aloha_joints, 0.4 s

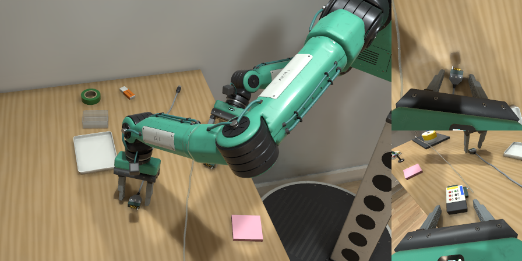R joints 15 -8 -62 83 43 -53 137, 329 322 27, -9 80 -59, 99 12 0, 80. L joints 10 77 -41 95 58 -72 -48, 403 627 24, -10 27 -96, 93 36 0, 60. Torso joints 745. Camera -170 1306 1093, 37 -63 -68, -83 -55 6
[0.183, 1.340, -0.716, 1.659, 1.012, -1.264, -0.836, 0.55, 0.255, -0.139, -1.090, 1.452, 0.752, -0.923, 2.388, 0.73, 0.745]

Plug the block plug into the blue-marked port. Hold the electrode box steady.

[0.179, 1.329, -0.721, 1.643, 1.001, -1.250, -0.839, 0.55, 0.273, -0.136, -1.117, 1.421, 0.771, -0.885, 2.390, 0.73, 0.745]
